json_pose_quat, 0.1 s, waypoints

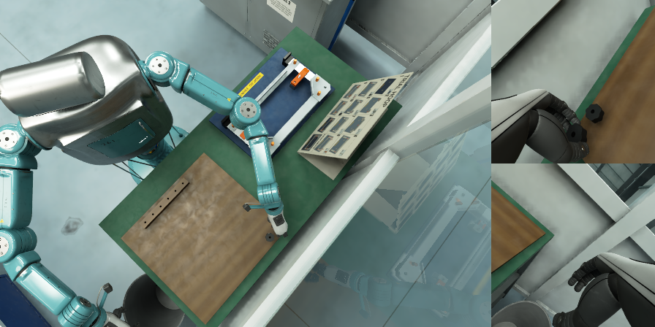R 697 -276 106, 0 0 -100, 98 22 0, 49, tips 15 15 125, 21 79 125, 4 79 126. L 684 328 54, 0 0 -100, -100 1 0, 27, tips 15 -26 124, 22 -68 125, 4 -69 125. Base. Camera 644 216 1201, -20 12 -97, 50 86 0
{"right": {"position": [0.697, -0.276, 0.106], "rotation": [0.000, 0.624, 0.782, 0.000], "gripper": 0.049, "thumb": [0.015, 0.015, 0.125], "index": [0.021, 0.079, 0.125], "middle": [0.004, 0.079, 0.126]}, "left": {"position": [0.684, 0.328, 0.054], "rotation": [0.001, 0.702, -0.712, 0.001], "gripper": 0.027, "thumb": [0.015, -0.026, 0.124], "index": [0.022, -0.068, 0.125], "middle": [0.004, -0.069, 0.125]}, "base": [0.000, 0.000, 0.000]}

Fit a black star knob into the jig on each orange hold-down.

{"right": {"position": [0.695, -0.276, 0.105], "rotation": [-0.002, 0.624, 0.781, -0.001], "gripper": 0.048, "thumb": [0.016, 0.015, 0.124], "index": [0.021, 0.078, 0.125]}, "left": {"position": [0.666, 0.322, 0.075], "rotation": [0.003, 0.702, -0.712, 0.001], "gripper": 0.013, "thumb": [0.017, -0.046, 0.118], "index": [0.021, -0.054, 0.121], "middle": [0.005, -0.062, 0.123]}, "base": [0.000, 0.000, 0.001]}
